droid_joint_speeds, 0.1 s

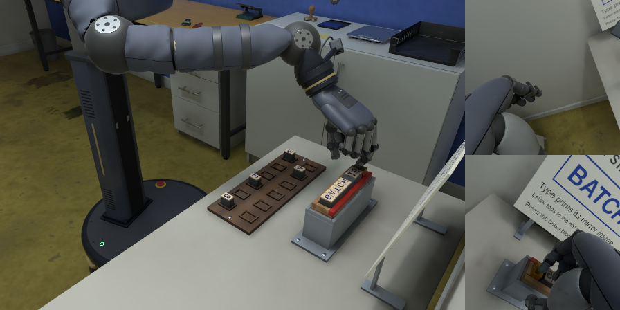R joints 60 35 -60 70 33 -64 53, 710 -284 103, 7 0 -100, 95 -30 6, 20, tips 15 21 124, 15 69 124, 6 44 74, -10 40 66, -22 39 60. L joints 88 18 -72 102 54 -101 75, 538 6 319, 0 0 -100, -100 0 0, 96, tips 15 12 123, 21 -106 124, 4 -106 125, -13 -107 122, -28 -104 102. Torso joints 721. Base. Camera 748 -896 481, -34 77 -54, 91 40 0

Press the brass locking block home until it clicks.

[-0.01, 0.01, -0.01, 0.06, -0.02, -0.03, 0.04, 0.77, 0.000, 0.000, 0.000, 0.000, 0.000, 0.000, 0.000, 0.000, 0.000, 0.000, 0.000, 0.000, 0.000, 0.000, 0.000, 0.00, 0.00, 0.00, 0.00, 0.00, 0.00, 0.00, 0.00, 0.000, 0.000, 0.000, 0.000, 0.000, 0.000, 0.000, 0.000, 0.000, 0.000, 0.000, 0.000, 0.000, 0.000, 0.000, -0.002, 0.000, 0.000, 0.00]
